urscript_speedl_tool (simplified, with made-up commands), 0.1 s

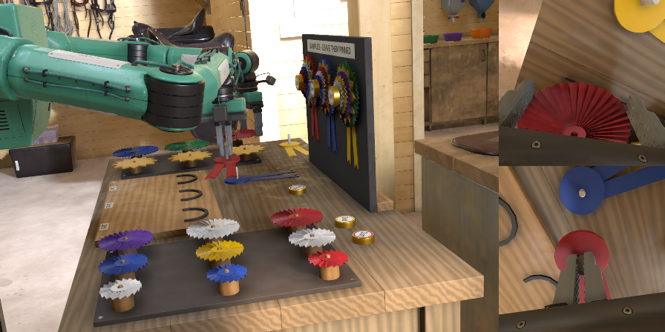R -81 305 1377, 1 100 0, 100 -1 -7, 6. L -23 341 1805, 0 100 0, 42 -1 -91, 103. Base. Camera 1281, -2 24 97, 100 8 0

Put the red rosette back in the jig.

right: speedl(in_tool([0.025, -0.072, -0.007, 0.00, -0.02, 0.69]), a=5)
right: rq_move(254)
left: speedl(in_tool([0.000, 0.000, 0.000, 0.00, 0.00, 0.00]), a=5)
left: rq_move(30)
set_base([0.000, 0.000, 0.00])
